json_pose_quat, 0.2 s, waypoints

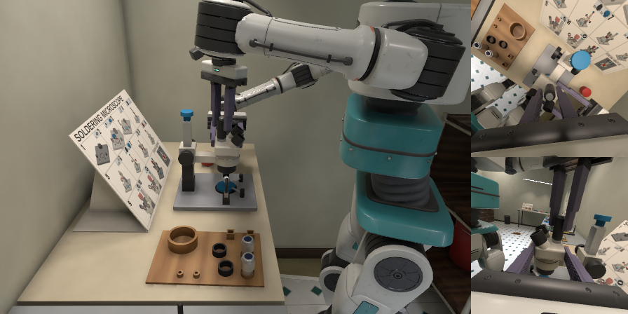R 453 -18 164, -33 93 -13, 94 34 2, 70. L 459 12 230, 2 1 -100, 90 -43 1, 36. Base. Camera 164 805 535, 27 -86 -43, -95 -32 3
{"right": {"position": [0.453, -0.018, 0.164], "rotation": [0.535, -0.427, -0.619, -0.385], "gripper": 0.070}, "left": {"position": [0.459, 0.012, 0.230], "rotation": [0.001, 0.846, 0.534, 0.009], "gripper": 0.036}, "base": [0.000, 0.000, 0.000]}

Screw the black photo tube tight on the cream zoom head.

{"right": {"gripper": 0.060}, "left": {"rotation": [0.001, 0.846, 0.533, 0.009], "gripper": 0.003}}
